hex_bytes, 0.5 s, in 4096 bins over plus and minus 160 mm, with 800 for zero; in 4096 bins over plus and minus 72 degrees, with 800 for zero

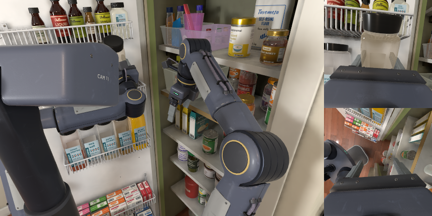R 45 333 601, -18 96 23, 58 -8 81, 90. L -188 174 716, -41 -40 82, 89 0 45, 70. Camera 1648, -2 47 88, 100 4 0

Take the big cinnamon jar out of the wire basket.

7437CF7DB8107EF88A2E9A2C7FB5427F67B580174F
